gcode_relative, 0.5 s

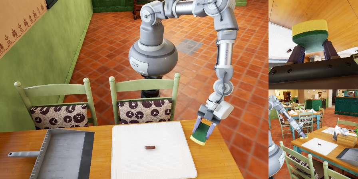R 331 515 67, 56 4 -83, -8 100 0, 47. Camera 844 577 726, -55 -49 -67, -66 75 -2

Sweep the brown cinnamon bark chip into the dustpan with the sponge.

G91 G1 X55.5 Y-94.2 Z-0.1 A-0.3 B1.5 C4.7 S45.4
